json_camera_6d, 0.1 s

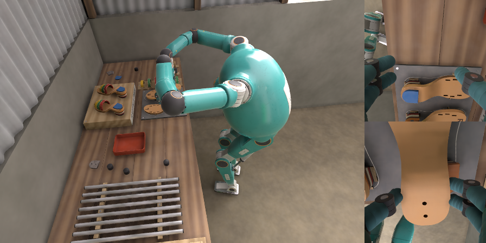R -61 -234 1453, 14 69 71, -8 -71 70, 53, tips 0 -35 145, 12 34 147, -12 35 146. L -74 -109 1182, 5 71 70, -100 9 -2, 73, tips 0 46 145, 12 -44 146, -12 -44 146. Base. Camera 956, -4 -71 -71
{"right": {"position": [-0.061, -0.234, 1.453], "rotation": [-0.987, 0.157, 0.043, -0.082, -0.708, 0.702], "gripper": 0.053, "thumb": [0.000, -0.035, 0.145], "index": [0.012, 0.034, 0.147], "middle": [-0.012, 0.035, 0.146]}, "left": {"position": [-0.074, -0.109, 1.182], "rotation": [0.073, 0.698, -0.712, -0.996, 0.088, -0.015], "gripper": 0.073, "thumb": [0.000, 0.046, 0.145], "index": [0.012, -0.044, 0.146], "middle": [-0.012, -0.044, 0.146]}, "base": [0.000, 0.000, 0.000]}

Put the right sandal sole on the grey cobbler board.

{"right": {"position": [-0.075, -0.247, 1.472], "rotation": [-0.987, 0.155, 0.039, -0.083, -0.710, 0.699], "gripper": 0.038, "thumb": [0.000, 0.000, 0.132], "index": [0.012, 0.006, 0.139], "middle": [-0.012, 0.007, 0.138]}, "left": {"position": [-0.074, -0.109, 1.182], "rotation": [0.073, 0.698, -0.712, -0.996, 0.088, -0.015], "gripper": 0.073, "thumb": [0.000, 0.046, 0.146], "index": [0.012, -0.044, 0.146], "middle": [-0.012, -0.044, 0.147]}, "base": [0.000, 0.000, 0.000]}
